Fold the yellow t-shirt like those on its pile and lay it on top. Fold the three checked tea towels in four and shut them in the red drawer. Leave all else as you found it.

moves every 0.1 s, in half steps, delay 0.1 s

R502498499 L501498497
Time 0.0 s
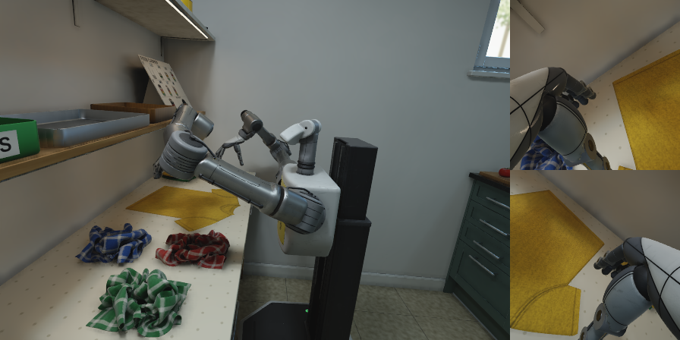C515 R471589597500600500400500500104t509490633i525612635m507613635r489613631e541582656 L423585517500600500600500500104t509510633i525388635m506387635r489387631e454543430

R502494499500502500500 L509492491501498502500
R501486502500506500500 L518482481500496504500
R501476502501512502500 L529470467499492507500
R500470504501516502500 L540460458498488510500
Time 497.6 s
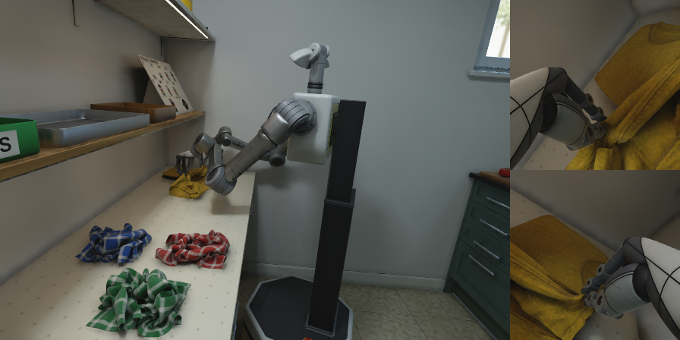C515 R422609667487599500403487520000t518546633i527556636m502552635r488550631e537591669 L407611615483599501587515453000t518455634i526443637m502448635r488450631e469589523

R454498514501502513500t505535481 L455498512501502517500t505464480
R455498512501502511500t504535481 L457498513500504515500t505464480
R455500512500502509500t504535481 L459500512500504513500t505464480e483480510
R455500512500502509500t504535481 L458500510500504513500t505464480
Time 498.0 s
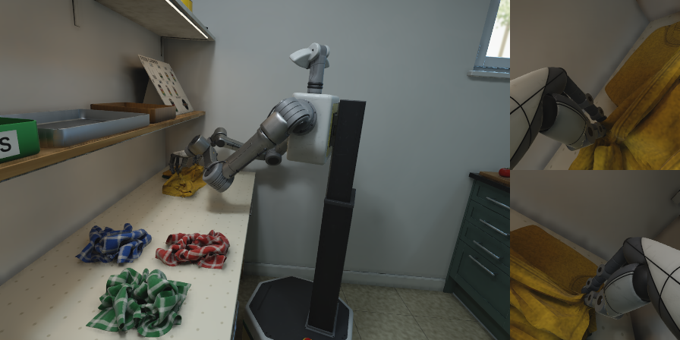C515 R412609671480598501404480522000t518546633i527556636m502552635r488550631e531589667 L396611619473596501584525451000t518455633i526443637m502448635r488450631e466585525

R457502513500502509500t504535481 L458504508500504513500t505464480
R457504511501504511500t504535481 L459504512501504513500t505464480
R459506512501504508500t504535480 L463504510501504513500t505464480
R463504510501502506500t504535480 L468504508501502513500t505464480
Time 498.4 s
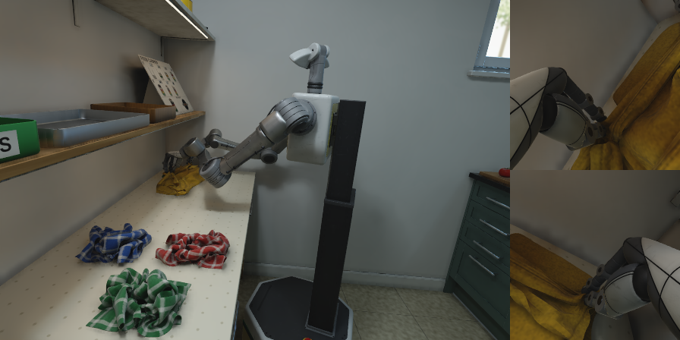C515 R401610674474596500406474523000t518546633i527556636m502552635r488550631e525586664 L387612621464593501580532448000t518455633i526443637m502448635r488450631e463582528

R472504506501502506500t504535481 L474504505501502511500t505464480
R480502505501502506500t504535481 L482504504t505464480
R490500502t504535481 L492502501500502504500t505464480
Rt504535481 Lt505464480
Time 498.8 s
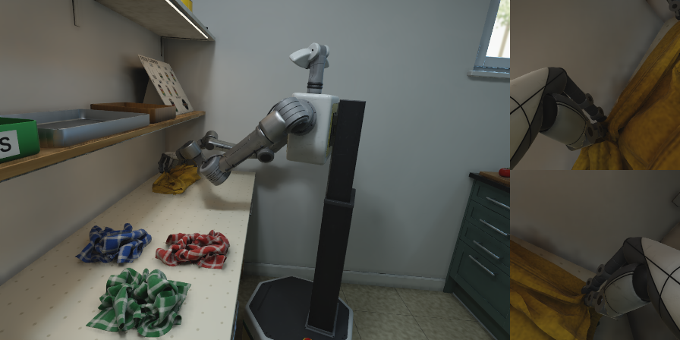C515 R394612676470595501408471524000t518546633i527556636m502552635r488550631e520584662 L380613623458591502577537447000t518455633i526443637m502448635r488450631e463580531

Rt504535481 L501498497t505464480
R502498499t504535481 Lt505464480
Rt504535481 Lt505464480
Rt504535480 Lt505464480
Rt504535480 Lt505464480
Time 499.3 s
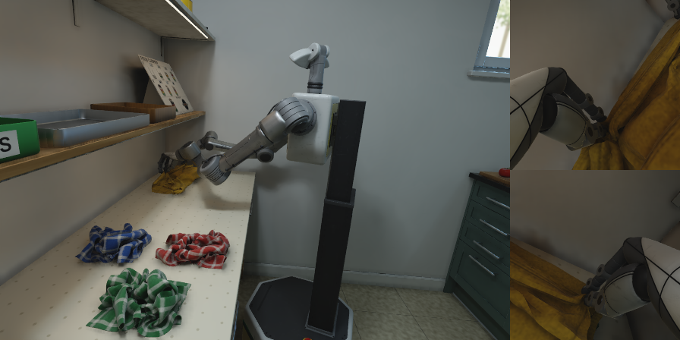C515 R394612676469595501408470525000t518546633i527556636m502552635r488550631e519584661 L380613623457590502576538447000t518455633i526443637m502448635r488450631e463580531

Rt504535481 Lt505464480
R499498498t504535481 L500498500t505464480
R494498501t504535481 L494498501501500502500t505464480
R486498502t504535480 L488500503t505464480
R480500505t504535480 L482504504502500504500t505464480
R478504505t504535481 L480506505500500504500t505464480
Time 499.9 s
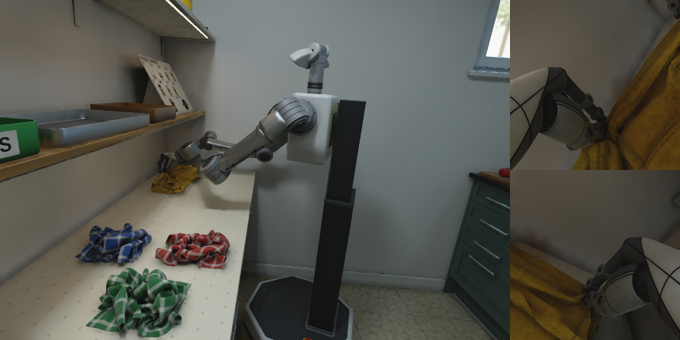C515 R392612676469595501408470525000t518546633i527556636m502552635r488550631e518582661 L378614624456590502575538447000t518455633i526443637m502448635r488450631e463579532

R478506505t504535481 L478508505500500504500t505464480
R478508505t504535481 L480510505501498506500t505464480
R482510504501500502500t504535480 L484512503501500506500t505464480
R487508501t504535480 L490510502500500504500t505464480
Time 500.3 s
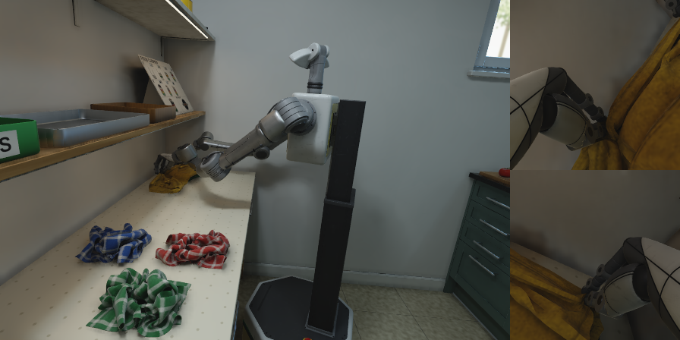C515 R386614678470595501408470525000t518546633i527556636m502552635r488550631e512579659 L373616625453588502574541447000t518455633i526443637m502448635r488450631e463578536

R492510501t504535480 L493508499502500504500t505464480
R494510501t504535481 L496506500t505464480
R498510501t504535481 Lt505464480
Rt504535481 Lt505464480
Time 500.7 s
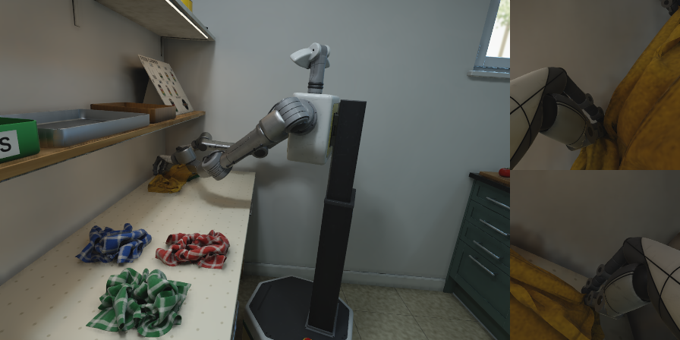C515 R384614679469595501408469524000t518547633i527556636m502552635r488550631e510577658 L371618626451587502573543447000t518455633i526443637m502448635r488450631e463577538

Rt504535481 Lt505464480
Rt504535481 Lt505464480
Rt504535481 Lt505464480
Rt504535481 Lt505464480
Rt504535481 L499500498t505464480
Rt504535481 Lt505464480
Rt504535481 Lt505464480
Rt504535481 Lt505464480
Rt504535481 Lt505464480
Rt504534481 Lt505464480
R504506498t503529485i493479490m503492495r500505501 Lt504469484i494522490m503507495r500496501
R505500498t500508495i497498498m503504499r500516503 Lt500490495i497505497m504492501r500489501
R504498500t497486500i498513499m503517500r499523501 Lt497512500i499487499m502483501r500480501
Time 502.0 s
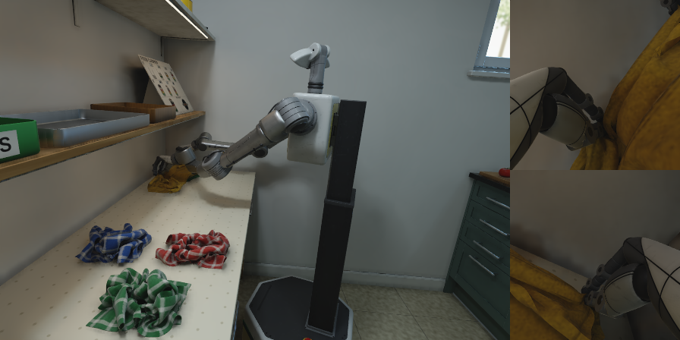C515 R384614679469595501408469524000t518547633i527557636m503552635r488550631e510577658 L371618626451587503573543447000t518455633i526443637m503448635r488449631e463577539

Rt496478501i499518500m502520500r500519500 Lt497520501i500483499m502478501r501482500
R504496498t496475502i499519499m502520500 Lt496523501i499482498m501482499r501490499
Rt496478502i499509499m501510500r501505499 Lt498512501i500491500m501491500r500492499
Rt497481501m500503500 Lt500503500m500498500
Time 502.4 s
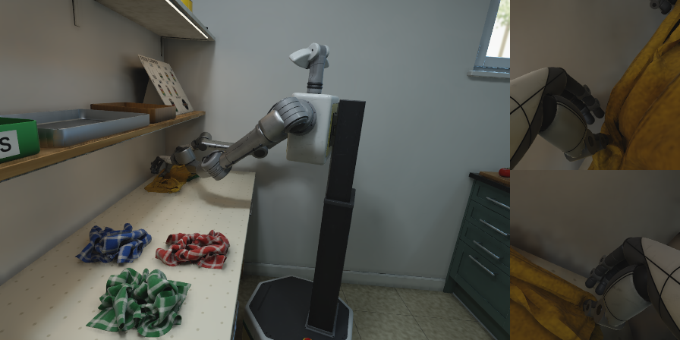C515 R384614679469595501408469524023t516534632i526574636m506573635r488574632e510577659 L370618626451587502573543447030t515472634i525426635m506426636r489429632e463577538

Rt497483501i500498500m500499500 Li500501500m500501500
Rr500501500 Li500501500r500499500
Rt498486502 Lt500499500
R505506498
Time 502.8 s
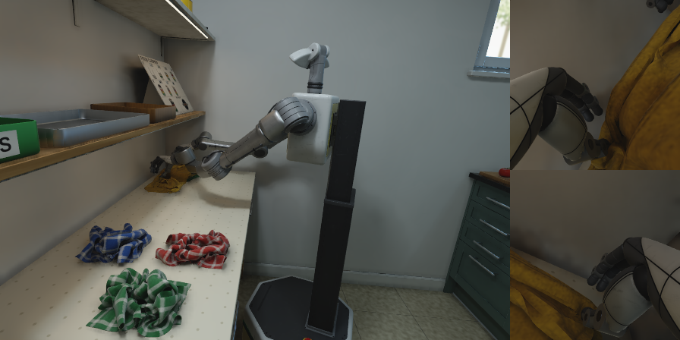C515 R384613679469595501408469524033t515526632i525576635m507576635r489576631e510577659 L370618626451587502573543447035t514475634i525424635m506424635r488424631e463577538

hold
Rt498487502
L504496498
Rt498488502
Rt498488502
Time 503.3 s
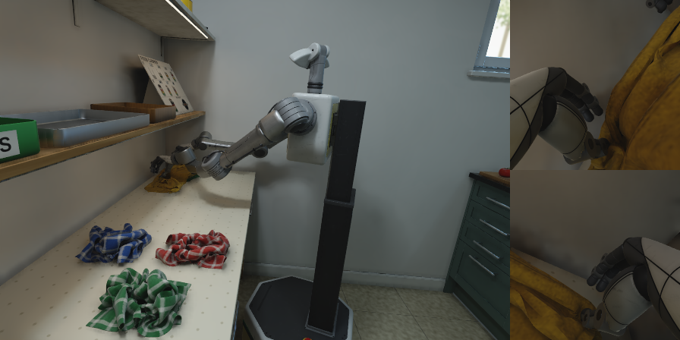C515 R384613679469595501408469524034t514525633i525576635m507576635r489576631e510577659 L371618626451587503573543447034t515474634i525424635m506424635r489424631e463577538

Rt498488502
Rt498488502
R505506498 L502496499
R505498498 L504484498498500501500
R505488498498500501500 L505470496
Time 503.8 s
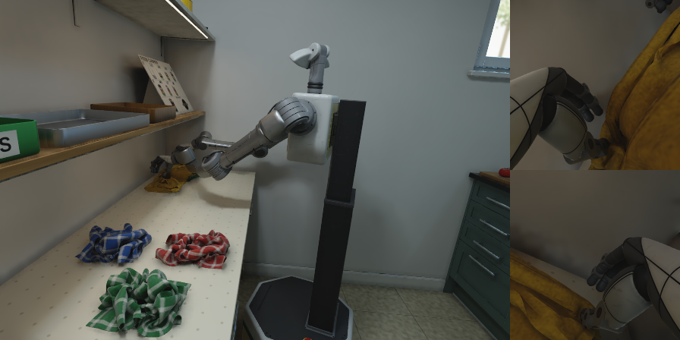C515 R384613679469595501408469524034t514525635i525575635m507576635r489576631e510577659 L371618626451587503573543447034t515474634i525424635m506424635r489424631e463577538

R510474498 L507460492
R513462494t499497500 L509456487498502501500e485490476
R519458489t501507499 L513458481496508502500
R527462483500498500500t502510499 L514464472495512502500
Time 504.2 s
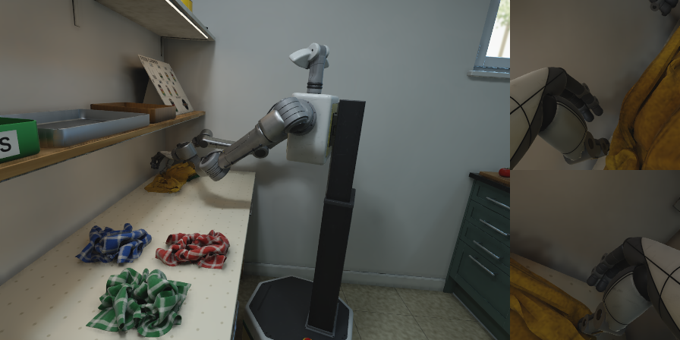C515 R386608678469595500408469525045t512514636i525575635m507576635r489576631e512577661 L372611625450587502573543446034t515474634i525424635m506424635r489424631e461577534

R537468474502496499500t502509499 L514470463495514502500
R545470469t501505499 L514474458496514502500
R550476466 L514482454496512502500
R550484466499498498500e532518512 L515488456496510502500
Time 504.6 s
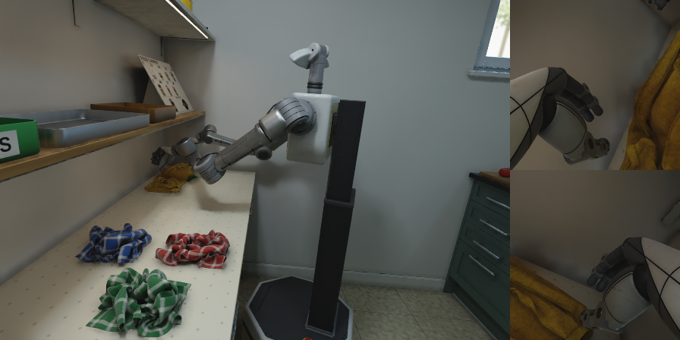C515 R393601674468595501408469523035t514525634i525575635m507576635r489576631e518581663 L375604618449586504566542438034t515474634i525424635m507424635r489424631e458577522

R540490473499496498500e525512511 L512492464496508502500
R528496480 L508496474
R515498489 L503498488499502498500
hold
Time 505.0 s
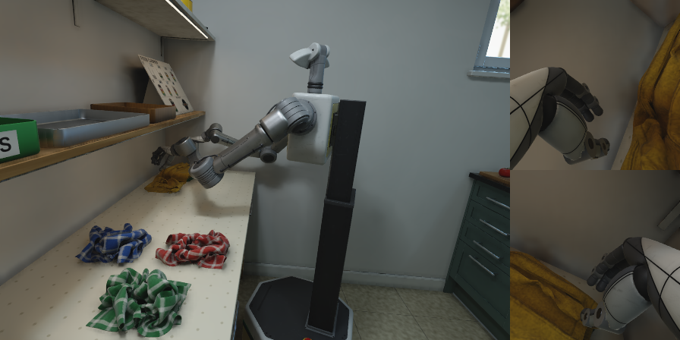C515 R401599668469595500407469522034t514526634i525575635m507576635r489576631e525586665 L377602611448585505562541433034t515474634i525424635m507424635r489424631e457578512

hold
hold
R501498497 L502498495
R497498488502498499500 L498498486 B500499497
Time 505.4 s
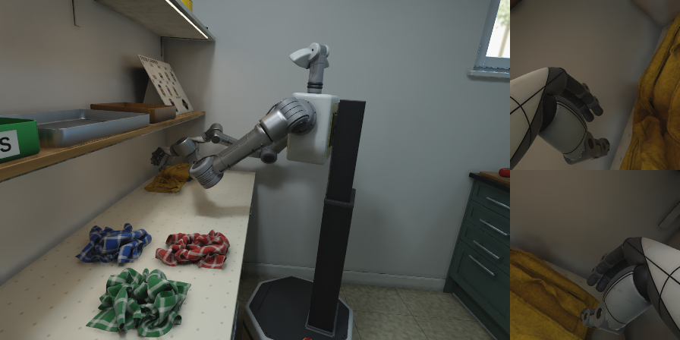C515 R402599668469595500407470521034t514526634i525575635m507576635r489576631e525586665 L377603610449586505562541433034t515474634i525424635m507424635r489424631e457578511

R488498475502496499500 L494498472501496502500 B500498492
R481496463500496500500 L493498459501494502500 B501497487
R476498452498494501500 L489498448500494500500 B501496484
R472498444500492500500 L486498440500492500500e497496460 B501495482
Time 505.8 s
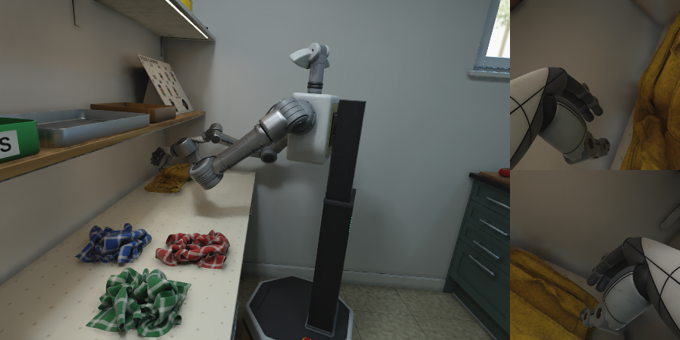C515 R402599667469595501407470521034t514526634i525575635m507576635r489576631e525585664 L377603610448585505562541433034t515474634i525424635m507424635r489424631e457578511

R472498444500492500500 L487500438500492500500 B501495482
R475498450500494500500 L490498443500492500500 B501496482
R477498455500494500500 L489498452 B501496484
R485496467 L492498464498496501500 B500497489
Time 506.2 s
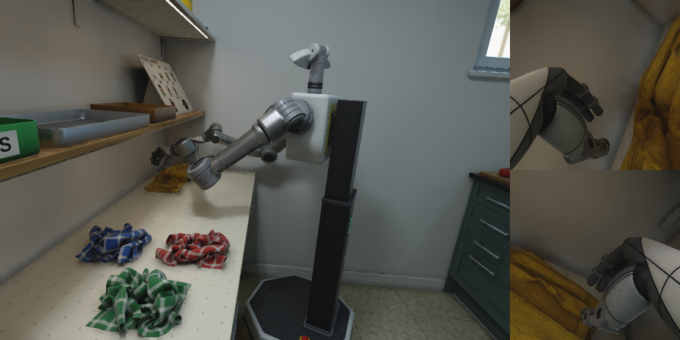C515 R402599667470595500407470521034t514526634i525575635m507576635r489576631e525584664 L377603610448585505562542433034t515474634i525424635m507424635r489424631e455579510

R494498481500498500500 L495498480 B500498494
R499498492501498502500 L500498491500498500500
hold
hold
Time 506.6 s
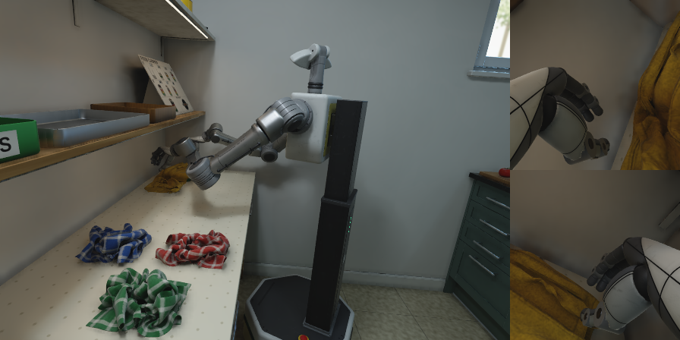C515 R402599668470595501407470521034t514526634i525575635m507576635r489576631e525583663 L377602610448585505562541433034t515474634i525424635m507424635r489424631e454579510

hold
hold
R506498484500498500500t500497500i500503500m500503500r500503500 L501500493499502498500t499503500i500497500m500497500r500497500
R510498465502494499500 L499502483500506496500
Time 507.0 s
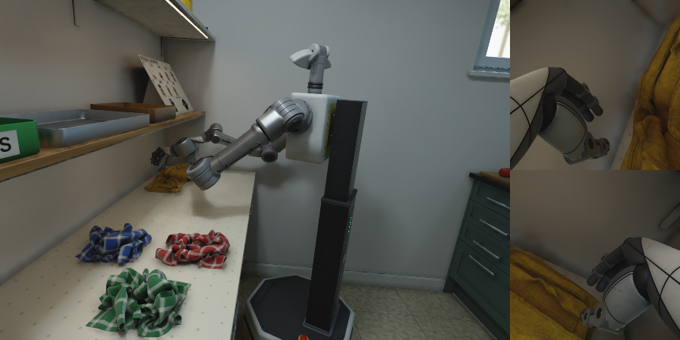C515 R402599667469595501407470521034t514526634i525576635m507576635r489576631e525583663 L377603610448586505562541433034t515474634i525424635m507424635r489423631e454579510

R514498443502492499500 L498504472500508491500
R517500431502490499500 L498508468499508489500
R519500421502488499500 L497508464499510487500
R520500414504486498500 L496510462499512487500
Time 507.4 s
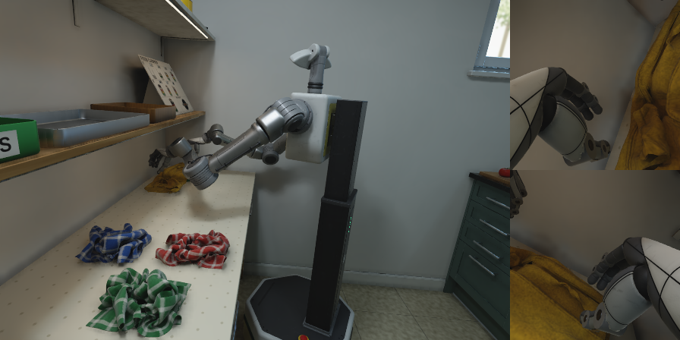C515 R405599654470595500406470514039t514523634i525578635m507579635r489579631e527586660 L376605604454589507560537429040t514477634i525421635m507421635r489421631e453576504

R520500414504486498500e499504494 L496510462499514487500
R519500412501486497500e498496505 L495510460498514486500
R521500416501486497500e496498495 L495508460498512486500
R521500416501486497500e493502485 L496508462499512487500
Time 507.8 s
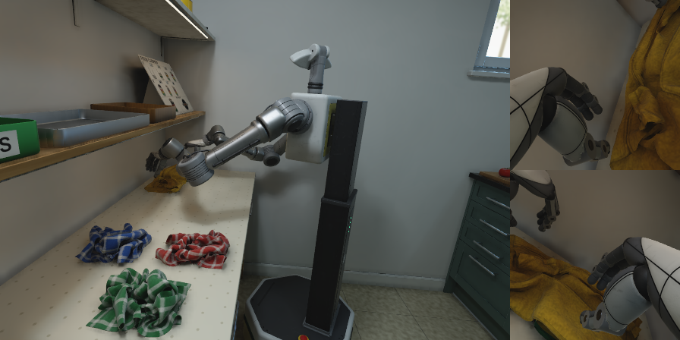C515 R409599636471596500404471504039t514523634i525578635m507579635r489579631e527588658 L375608595464593510556530423040t514477634i525421635m507421635r489421631e450570494

R520500423502488499500e490494498 L498508466499510487500
R516500433502490499500e489488505 L497506470499510489500
R513500452501492497500 L499504478499508492500
R511498466499494498500 L500502485499504494500
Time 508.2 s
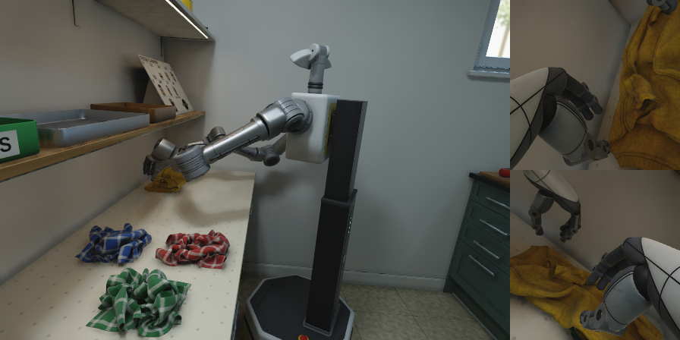C515 R412600620472596499404472496039t514523634i525578635m507579635r489579631e526588657 L374610588473596512552525418040t514477634i525421635m507421635r489421631e448562487

R506498484500496500500
R503498497
R503498501 L503496501
hold
hold
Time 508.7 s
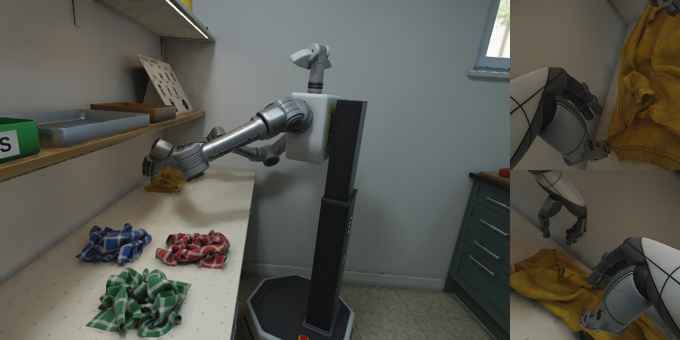C515 R413600616472596499404472493039t514523634i525578635m507579635r489579631e526588656 L374610587475596512552524418040t514477634i525421635m507421635r489421631e447560486

hold
R503496503 L503498503
hold
R503498503 L503498503
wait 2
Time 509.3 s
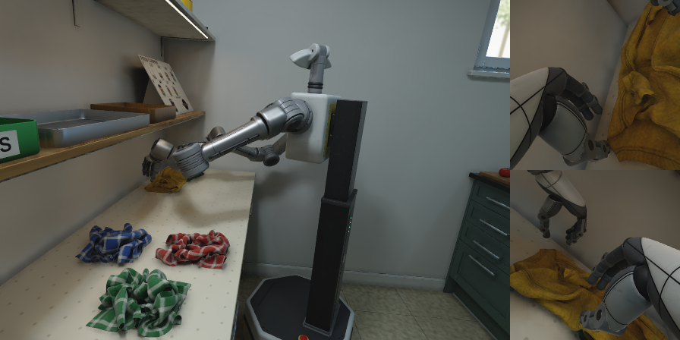C515 R413600617472596499404472493039t514523634i525578635m507579635r489579631e526588656 L374610587475596512552524418040t514477634i525421635m507421635r489421631e447560486

hold
R499498483499500498500t500503500i500497500m500497500r500497500e486488504 L501498502500502500500
R496500462499498498500t500506499m500499499e473474508 L498498501499504498500
R491502447500496496500t500501500i500499500m500499500r500499500e463464506 L496498502497504499500
R489506437499496494500t500503500i500498500m500499500r500499500e459468488 L496500502497504499500
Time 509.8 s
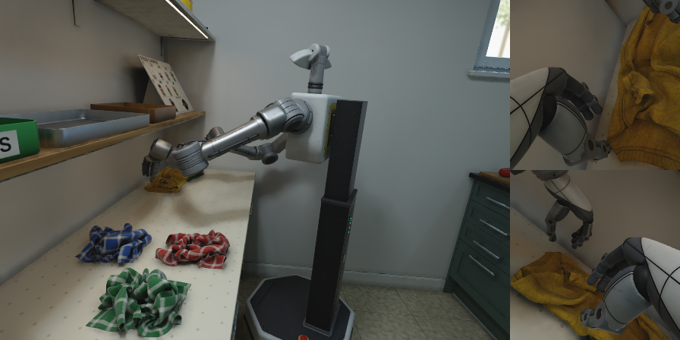C515 R412600611474596499404474493034t515526634i525576635m507577635r489577631e523586657 L374611587476596512551523417040t514477634i525421635m507421635r489421631e446559486

R489512432499496494500t500508499i500495499m500497500e464482468 L497504503499504498500
R490518434499496494500t500499500i500499500m500501500 L495506502499506498500
R490522443499496494500t499497500i500502500m500500501 L497508503497506499500
R491526451499496494500 L498510505497506499500
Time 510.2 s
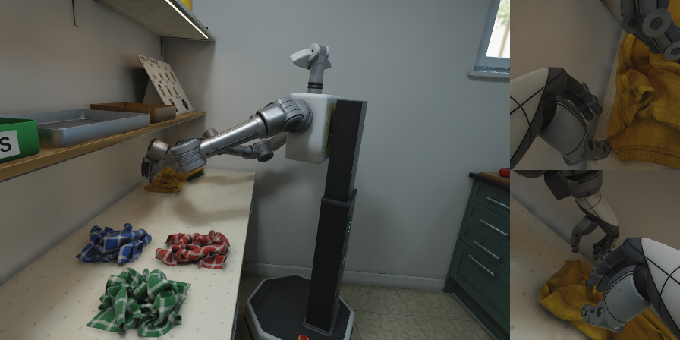C515 R409604597479598498403479490030t515529634i525573635m507576635r489576631e516581651 L372612588477597511548521415040t514477634i525421635m507421635r489421631e445557488

R492530464500496496500m500499500 L501514506497506499500
R493534475500496496500 L502516505497508497500
R496542482 L502522504497508497500
R498544490 L502524504497508497500
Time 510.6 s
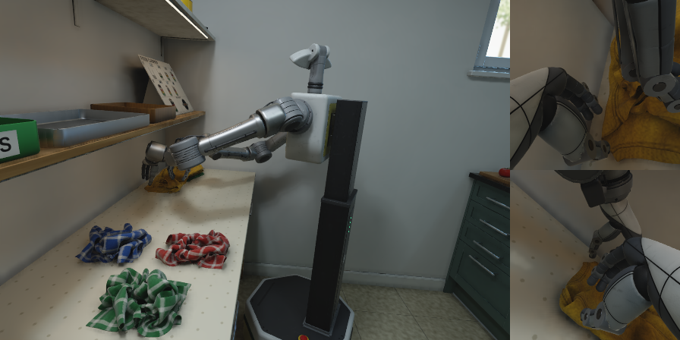C515 R407612589483599497402483487034t515526634i525576635m507576635r489576631e513581644 L372616589480597510543518412040t514477634i525421635m507421635r489421631e443555490

R499538494 L503522503497508497500
R501526497 L503514503
R502514499 L503506501
hold
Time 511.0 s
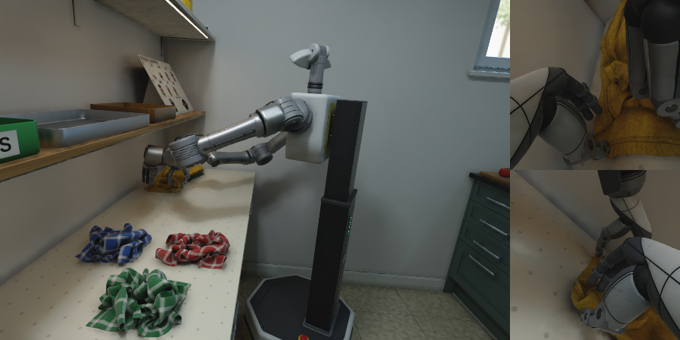C515 R406619588483599497402483487034t515526634i525576635m507576635r489576631e514583641 L372621589482598510540516410040t514477634i525421635m507421635r489421631e442554493

R504498500
hold
hold
R501504502 L503504501
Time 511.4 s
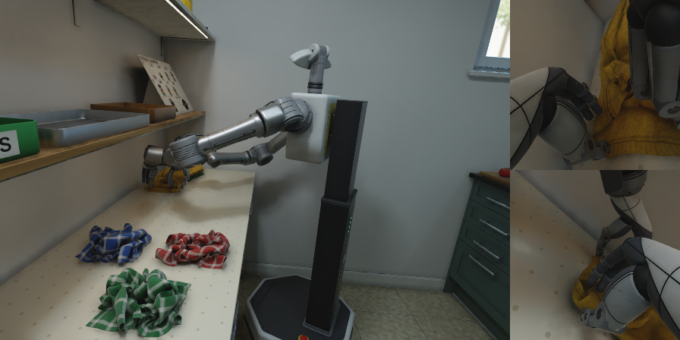C515 R406620588483599497402483487034t515526634i525576635m507576635r489576631e514584640 L372621589482598510540516410040t514477634i525421635m507421635r489421631e442555493

R498516501 L501512502
R498520501 L499516503
R500518500 L499514503500502500500
R502512499 L501510502
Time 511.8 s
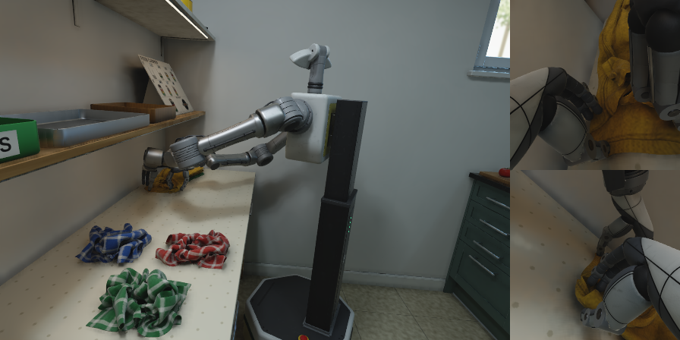C515 R406623588483599497402483487034t515526634i525576635m507576635r489576631e514584639 L371624589482598510540516410040t514477634i525421635m507421635r489421631e442556495

R502506499 L503508501
R500504500 L503506501
hold
Rt500500501 L503504501
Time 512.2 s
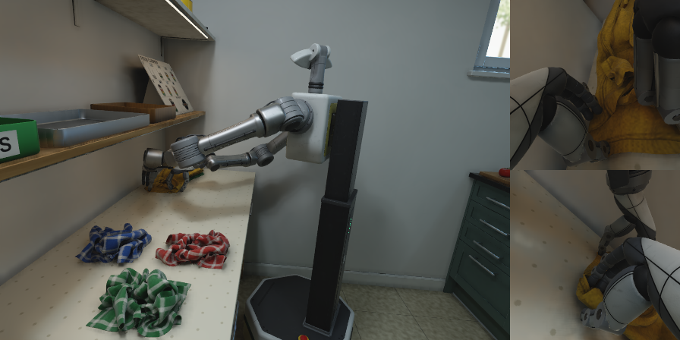C515 R406624588483599497402483487034t514525634i525576635m507576635r489576631e514585639 L371624590482598510539516409040t514478634i525421635m507421635r489421631e442556496

R501504502
Lt500499501
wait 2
Lt500499500
Rt500501500 Lt500497500i500501500
Rt501504500i500497500m500496500r500496500 Lt501494500i500504500m500504500r500504500
R501504502t501508500i500493500m500493500r500492500 Lt501491500i500508500m500507500r500507500
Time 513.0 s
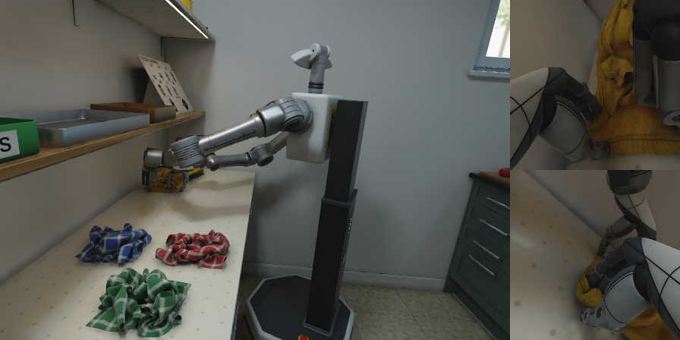C515 R406624588483599497402483487034t514526634i525576635m507576635r489576631e514584639 L371624590482598509539516409040t514478635i525421635m507421635r489421631e442555496

Rt502511500i500490500m500490500r500490500 Lt502488500i500510500m500510500r500510500
R501502502t502513500i500489500m500490500r500495500 L503504501t502486499i500511500m500511500r500510500
Rt501511497i499495499m500497499r500495500 Lt500499499i500506500m500510500r500510500
R501502502t503525491i498487495m500493497r500494500 Li500506500m500505500r500505500
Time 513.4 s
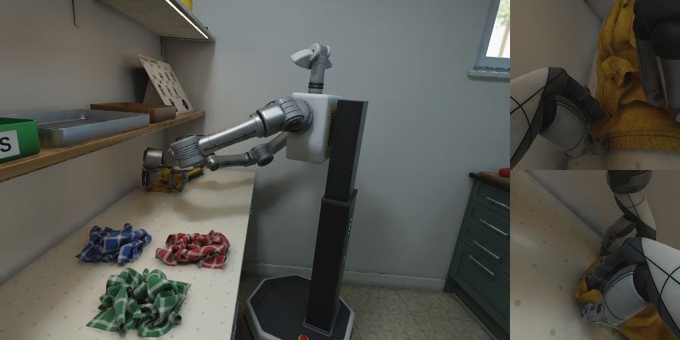C515 R406624588484599497402483487016t516534635i525566635m507566635r489567631e514584639 L371624589482598509539516409021t515469635i525432636m507432635r489431631e442555496

Rt504534483i497481492m499489495r500492500 Lt501491498i499505499m500501499r500505500
Rt503528487i498484494 Lt503475492i498512495m500504497r500504500
R503500501t503526487 Lt505462485i497517492m499508496
R503502501t502525488m500492497 L504500500t504468484i498516492m499509496r500502500
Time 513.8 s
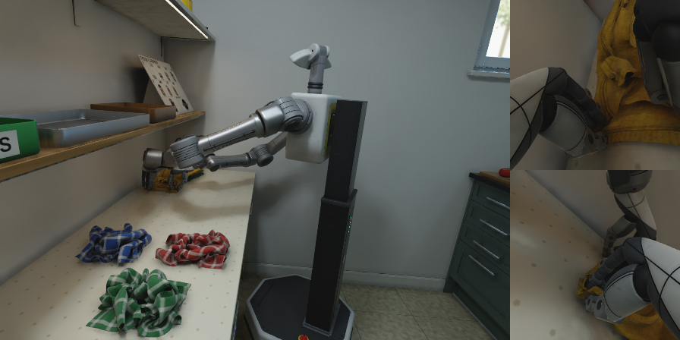C515 R405625588483599497402483487001t518545632i524561634m506562634r489559632e515585639 L371625590482598510539516409005t517460633i524441634m507437634r489438631e442556496

R503504501t502522490i499486494 L503500501t502479490i498514494m500505498
R503504501t501518493i499488496m500493498 L503502501t500486493r500502500
R502506499t501515494i499489496m500494498r500499500 L503504501t500489495i498513495m500501500r500503500
R503498501t501513495i498491497 L503498501t497514506i501498501m500494504r500497500
